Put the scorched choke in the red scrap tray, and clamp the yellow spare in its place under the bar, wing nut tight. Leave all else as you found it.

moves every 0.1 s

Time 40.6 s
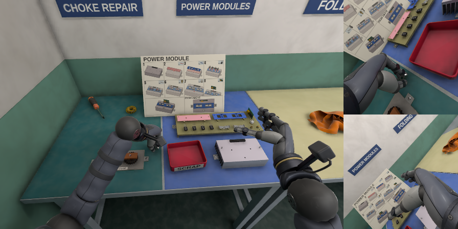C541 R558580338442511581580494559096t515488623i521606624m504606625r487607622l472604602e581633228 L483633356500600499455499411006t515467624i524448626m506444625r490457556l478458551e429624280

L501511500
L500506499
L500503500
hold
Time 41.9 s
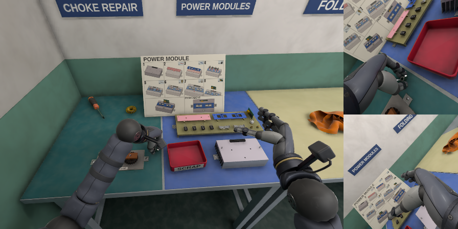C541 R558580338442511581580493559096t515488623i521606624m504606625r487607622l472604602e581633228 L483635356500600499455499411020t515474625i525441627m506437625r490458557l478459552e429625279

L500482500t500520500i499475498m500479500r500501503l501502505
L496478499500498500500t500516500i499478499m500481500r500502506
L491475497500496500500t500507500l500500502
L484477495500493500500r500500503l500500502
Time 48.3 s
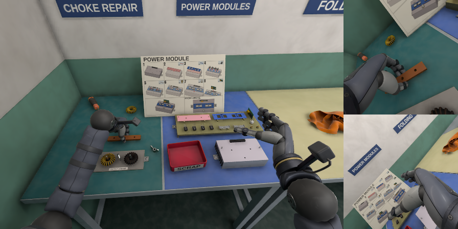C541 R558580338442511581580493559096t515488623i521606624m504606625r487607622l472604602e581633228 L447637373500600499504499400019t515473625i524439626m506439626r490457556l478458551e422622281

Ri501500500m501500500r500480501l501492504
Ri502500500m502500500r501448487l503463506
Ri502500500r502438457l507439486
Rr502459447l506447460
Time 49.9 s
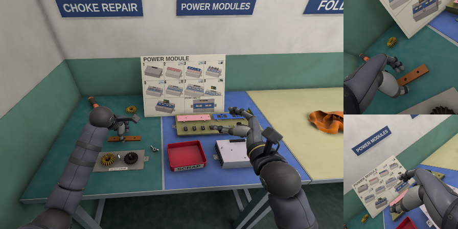C541 R540589347435530570569485571074t515505627i523592627m506595626r490540565l479539558e582632240 L447632372500600499504499400050t515486625i524421625m507421625r490460559l478460554e422621282

R454518491494489486500i500504499m500502500r500500501 L495470499t500504500i500494500
R455519490493489486500t500491498l500500502 L489465499l500500503
R455519491493489486500 L480464499500499500500r500500502l500500502
R455519493493489486500 L472466499r500500502
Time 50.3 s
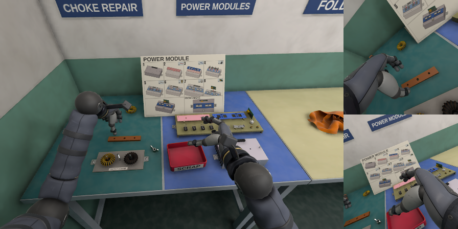C541 R520598342433550555552480583088t515496625i524598625m506599626r490541566l479539560e579631246 L441617372500600500505500400055t515488625i524418626m507419625r490460564l478461558e419617287

R455519496493489486500e490497526 L469472498r500500502
R455519500493489486500 L469477498500499500500r500500502l501500501
R455519503493489486500e485493532 L476484499
R454518503493488487500e492485540 L485491499
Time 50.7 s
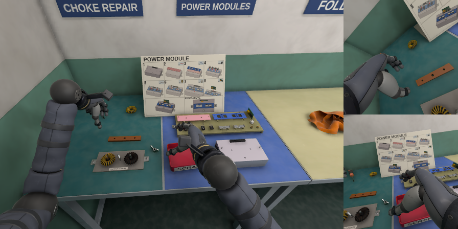C541 R500607342438569538533480592088t515496625i524598625m506599626r490541566l479539560e573630259 L429609372500600500506500400055t515488625i524418626m507419625r490460566l479461559e413612290

R455517504494489486500e497478548 L493497499
R456515505494489486500e486478546 L498499500
R455511505493489486500e472482538
R453509504493489487500e464482532
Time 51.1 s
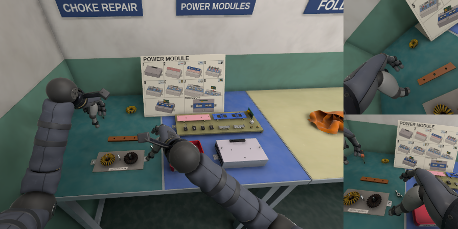C541 R480614343450584520514484598088t515496625i524598625m506599626r490541566l479539560e566621277 L428608371500600499506500400055t515488625i524418626m507419625r490460566l479461559e412612290

R454511503494490487500
R457514503494490487500e468478526
R464518503495491489500e480474527
R472520503496493492500e489475524
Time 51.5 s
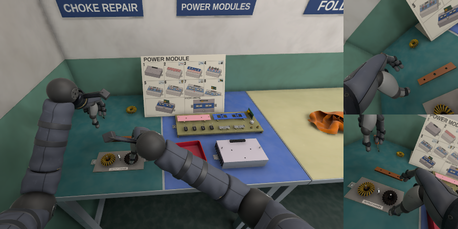C541 R463621344464593507497492600088t515496625i524598625m506599626r490541566l479539560e553611290 L428608371500600500506500400055t515488625i524418626m507419625r490460566l479461559e412612290

R482518502497496495500e496480518
R491513501499498498500e500486512
R497506500500499499500e502493506
R500502500
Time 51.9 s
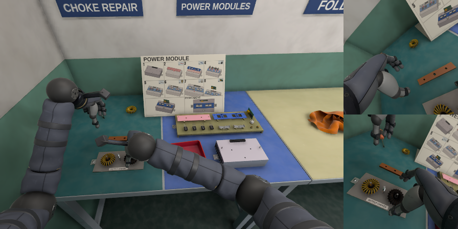C541 R460626345468595504494494600088t515496625i524598625m506599626r490541566l479539560e552605295 L428608371500600500506500400055t515488625i524418626m507419625r490460566l479461559e412612290

hold
hold
R499503500500500501500t500503500i500496500m500496500e502499501
R499506500t500504500i500495500e503497502
R499510500i500495500m500495500e503497502
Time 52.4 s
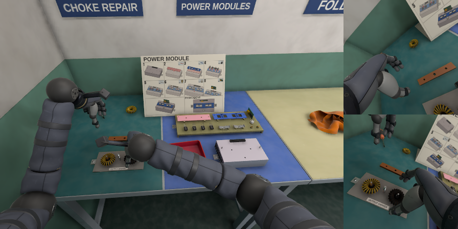C541 R459628345467594504494494600082t515498625i523594625m506596626r490541566l479539560e553604296 L428608371500600500506500400055t515488625i524418626m507419625r490460566l479461559e412612290

R499512501t500503500i500495500m500495500e503497502
R500513501499500500500t500503500i500495500m500495500e503498502
R500512500t500503500i500495500m500495500e504498502
R500510499t500503500i500495500m500495500e503497503
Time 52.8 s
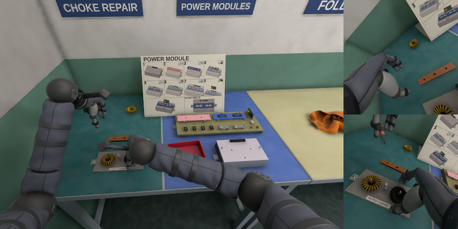C541 R459633345467594503494495600072t515502625i523588625m506590626r490541566l479539560e554603297 L428608371500600500506500400055t515488625i524418626m507419625r490460566l479461559e412612290

R500507500t500503500i500495500m500495500e503496503
R500504500i500495500m500495500e502497502
Rt500503500i500495500m500495500
Ri500495500m500495500
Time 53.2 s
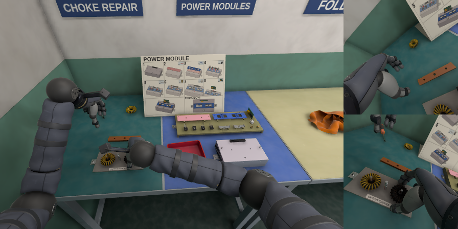C541 R459635345467594503494495600063t516505625i523582625m506584626r490541566l479539560e555602298 L428608371500600500506500400055t515488625i524418626m507419625r490460566l479461559e412612290

Rt499503500i500495500m500495500
Rt499503500i500495500m500495500
Rt500503500i500495500m500495500
Rt500503500i500495500m500499500
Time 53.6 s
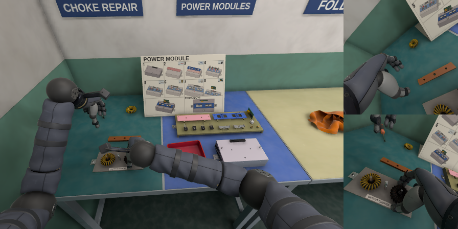C541 R459635345467594503494495600056t515508625i523577626m506579626r490541566l479539560e555602297 L428608371500600500506500400055t515488625i524418626m507419625r490460566l479461559e412612290

Rt500503500i500501500
Rt500504500i500501500
Rt500499500
Rt500506499i500493499m500495498r500500499l500500499
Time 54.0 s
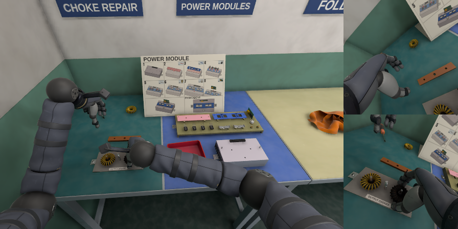C541 R459635345467594503494494600053t515510625i524577626m506579626r490541566l479539560e555602298 L428608371500600500506500400055t515488625i524418626m507419625r490460566l479461559e412612290

Rt501514498i499489498m500490497r500500497l500500497
Rt501522497i499487498m500488497
R500497499i499489498r500500497l501500497
R500493499t501522497i499487498m500488498r500500497l501501498
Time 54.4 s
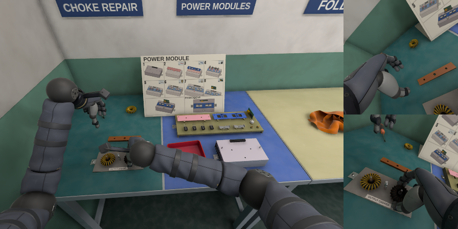C541 R459635345467594503494495600049t515512624i524575625m506577625r490540563l479539557e555602297 L428608371500600499506499400055t515488625i524418626m507419625r490460566l479461559e412612290

R500488500m500487497l501501498
R500484500t502522497r500500497l500500498
R500481500l500500498
R501478500r500500497l500500498
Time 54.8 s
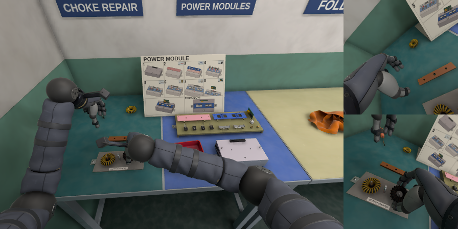C541 R459628345467594503494495600049t514512624i524574625m506577625r490540560l479540554e554600299 L428608371500600500506500400055t515488625i524418626m507419625r490460566l479461559e412612290

R504476500500498500500
R508476500500496500500r500501498l500501498
R515477501500493500500e519488507
R523480502500489500500e529488505
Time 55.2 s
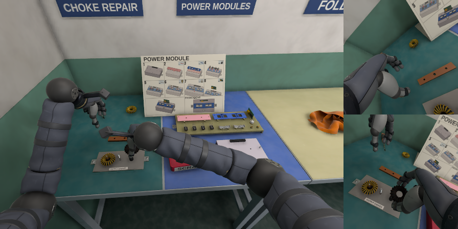C541 R464618345467594501486494599049t514512625i524574625m506577625r491541557l478541552e558595302 L428608371500600500506500400055t515488625i524418626m507419625r490460566l479461559e413612290

R530484502500485500500t503523497r499501499l500501499e539491501
R535489501500482500500e544492498
R538493502500481500500e545491495
R538496502500481500500t503523496r500501499e543491492
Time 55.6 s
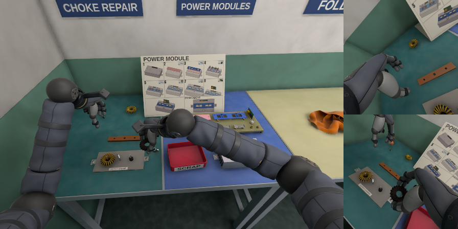C541 R479614345468594492460494592049t515512625i524574625m506576625r490542557l478542551e576592301 L428608371500600500506500400055t515488625i524418626m507419625r490460566l479461559e412612290

R537498502500481500500e539491491
R537500501500481500500e535491490
R538501502499481500500
R538503502499481500500
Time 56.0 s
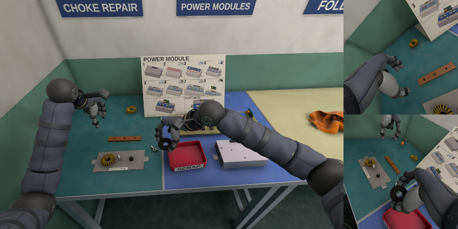C541 R496614346472594483436495577049t516512624i524574625m506576625r490543556l478542551e592588296 L428608371500600500506500400055t515488625i524418626m507419625r490460566l479461559e412612290

R537506502500481501500
R535509501500481501500
R531513501500483500500
R526515501500486500500
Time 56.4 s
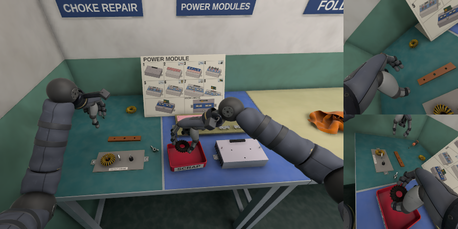C541 R510619346476594476418494557049t516512624i524574625m506576625r490543556l478542551e599588292 L428608371500600500506500400055t515488625i524418626m507419625r490460566l479461559e412612290

R518514500500490500500
R511510499500494500500
R505505499
hold
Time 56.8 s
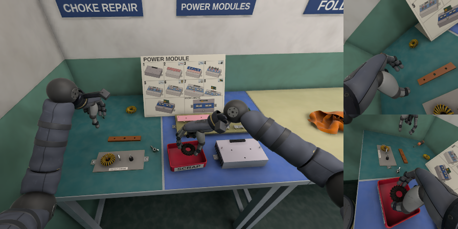C541 R515623346478594474414493551049t516512624i524574625m506576625r490543556l478542551e600589290 L428608371500600500506500400055t515488625i524418626m507419625r490460566l479461559e412612290

hold
R499503501500500499500t501523496m500489497
R497507501
R497512501501499499500
R497516500
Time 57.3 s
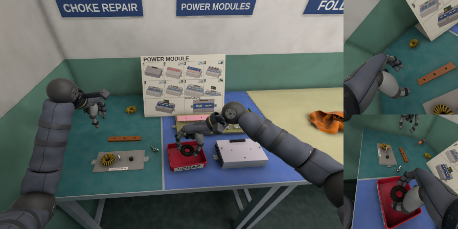C541 R514626346479594475414494550049t516512624i524574625m507576625r490543556l478542551e599590290 L428608371500600500506500400055t515488625i524418626m507419625r490460566l479461559e412612290

R498518500
R499518500
R500514500
R500509500
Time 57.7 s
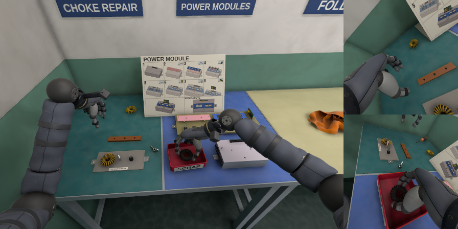C541 R513633347479595475414494550049t516512624i524574625m507576625r490543556l478542551e598594289 L428608371500600500506500400055t515488625i524418626m507419625r490460566l479461559e412612290

R501506500
R500503500
hold
hold
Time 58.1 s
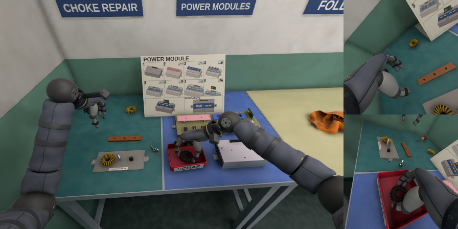C541 R513635347479595475414494550049t516512624i524574625m507576625r490543556l478542551e597594289 L428608371500600500506500400055t515488625i524418626m507419625r490460566l479461559e412612290

hold
R500500499t501512499i499494499m500494499 L502502504501499498500t500509500i500492500m500491501
R501501499t500499500i500499500m500499500 L503504510501497496500t500517500i500484500m500483501
R501500500t500499500i500502500m500501500 L505507519502496494500
R500499500t500498500i500503500m500503500 L508508527504494493500
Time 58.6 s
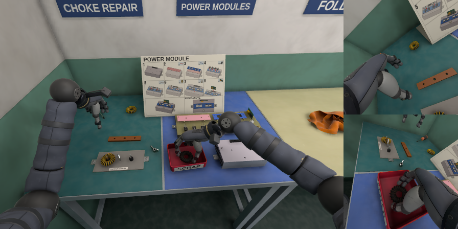C541 R513635347479595475414494550052t516509624i525575626m507577626r490543556l478542551e598595289 L429610376505600501510501400084t515503625i524404626m507404626r490460566l479461559e415612291

R500496500t500498500i500504500m500504500 L511509535505492490500
R500492500t500496500i500509500m500507500r500499502l500499501 L512509540506491488500
R500485500t500498500r500497503l501497503 L513507543506491488500
R500479500t500501500i499505500m500503500r500498506l500499504e505488505 L514505543506490488500
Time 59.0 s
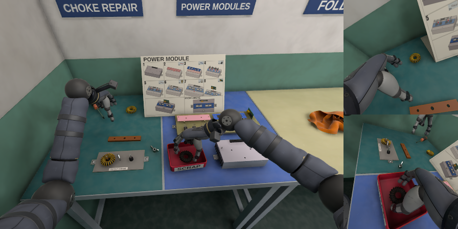C541 R513632346479595475414494550063t516506624i525583626m507584626r490541558l478541552e598593289 L435614393521597510523505403088t515505625i524402626m507402626r490460566l479461559e423610297

R500475500t500503500r500499504l500499503 L514505543507490487500
R501472500502500502500r500500503l500501504 L513507543507490487500
R501473499504500505500r500500502l501499504 L512513540506491488500e512487513
R502477498506500507500r500500502l501499504 L511519536506492490500e506488510
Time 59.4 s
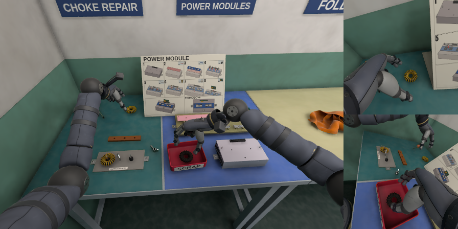C541 R513620347476595478414490550061t516509624i524585626m507584626r490540562l478540557e601588290 L442617412537590522537507407088t515505625i524402626m507402626r490460566l479461559e431604304

R503482498508500509500r500500502 L509522528505493492500e504491507
R504485498510500512500r500500502 L507521521504494494500e501492506
R504486497511500514500r500500502 L504518513503496496500e499496503
R504488497511500513500 L501512507502498498500
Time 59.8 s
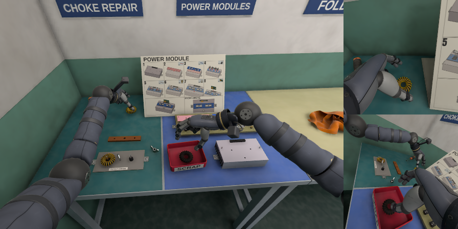C541 R514613346460591492418468547061t516509624i524585626m507584626r490540565l479539559e607592283 L445626422543585530545508411088t515505625i524402626m507402626r490460566l479461559e432601306

R504490498510500512500 L500507502
R503491499509500510500
R502494499506500507500 L500500500
R501496499503500505500
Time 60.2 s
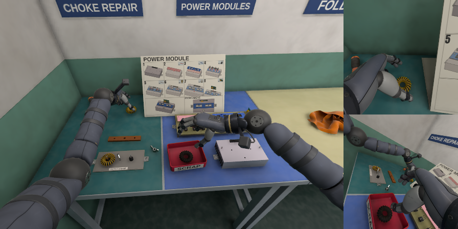C541 R515609346447585504424451542061t516509624i524585626m507584626r490540566l479539559e609596277 L445627423544585531546508412088t515505625i524402626m507402626r490460566l479461559e432601307

L500500500
hold
hold
hold
R500500500501500500500 L500503499t500497500i499504500m500504500
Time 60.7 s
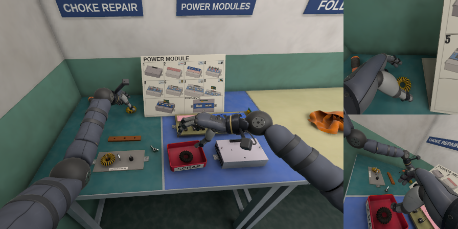C541 R515608346445584504425449541061t516509624i524585626m507584626r490540566l479539559e609597276 L445627423544585531546508412088t515505625i524402626m507402626r490460566l479461559e432601307

L499507499
L499510499500500499500t500497500i500504500
L499512499t500497500i500504500m500504500
L500513499i500504500m500504500
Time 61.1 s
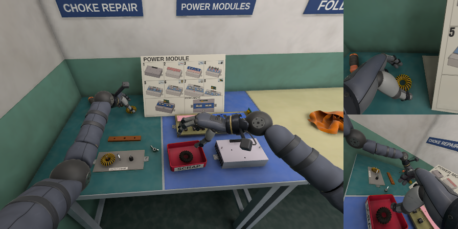C541 R515608346445584505425448541061t516509624i524585626m507584626r490540566l479539559e609597276 L445632423544584531546508412079t515501625i524408626m507406626r490460566l479461559e432602306

L500512499t500497500i500504500m500504500
L500510499i500504500m500505500
L500508499t500498500i500504500m500505500
L500504500t500498500i500504500m500505500
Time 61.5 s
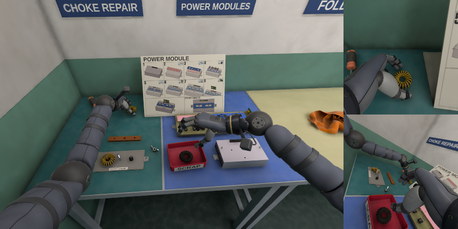C541 R515608346445584505425448541061t516509624i524585626m507584626r490540566l479539559e609597276 L445636422544584531546508412071t515499625i524413626m507412626r490460566l479461559e433603305

L500503500i500504500m500505500
Lt499497500i500504500m500505500
Li500504500m500506500
Li500505500m500506500
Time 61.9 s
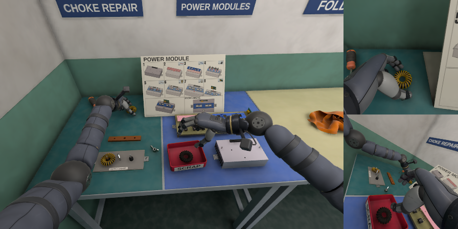C541 R515608346445584505425448541061t516509624i524585626m507584626r490540566l479539559e609597276 L445636422545584530546508411065t516498625i523418626m507419626r490460566l479461559e433603306

Lt499496500i500505500m500506500
Li500505500m500501500
Li500505500
Lt499500500i500505500m500499499
